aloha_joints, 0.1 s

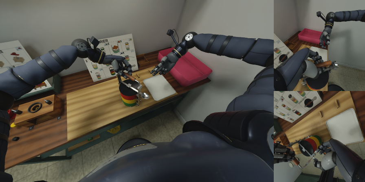R joints 108 73 -118 101 137 -67 68, 442 -239 255, -38 90 -22, 41 -5 -91, 29, tips 15 25 125, 24 69 125, 7 68 125, -10 40 66, -22 39 59. L joints 83 25 -83 90 122 -55 11, 448 -83 272, -63 -33 -71, -51 86 5, 11, tips 17 -34 123, 25 -61 125, 6 -60 124, -10 -43 56, -22 -42 51. Torso joints 778. Head -19 56. Camera 117 -22 618, 53 -18 -83, -33 -95 0
[1.448, 0.435, -1.443, 1.576, 2.127, -0.959, 0.195, 0.12, 0.017, -0.034, 0.123, 0.025, -0.061, 0.125, 0.006, -0.060, 0.124, -0.010, -0.043, 0.056, -0.022, -0.042, 0.051, 1.886, 1.273, -2.051, 1.767, 2.399, -1.171, 1.186, 0.30, 0.015, 0.025, 0.125, 0.024, 0.069, 0.125, 0.007, 0.068, 0.125, -0.010, 0.040, 0.066, -0.022, 0.039, 0.059, 0.778, -0.332, 0.976]

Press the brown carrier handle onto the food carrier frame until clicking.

[1.449, 0.432, -1.454, 1.581, 2.121, -0.954, 0.202, 0.00, 0.018, -0.064, 0.110, 0.021, -0.046, 0.119, 0.006, -0.046, 0.117, -0.011, -0.042, 0.056, -0.021, -0.041, 0.052, 1.886, 1.274, -2.051, 1.765, 2.401, -1.173, 1.184, 0.30, 0.015, 0.024, 0.124, 0.023, 0.068, 0.125, 0.007, 0.068, 0.125, -0.010, 0.040, 0.066, -0.021, 0.039, 0.059, 0.778, -0.331, 0.976]
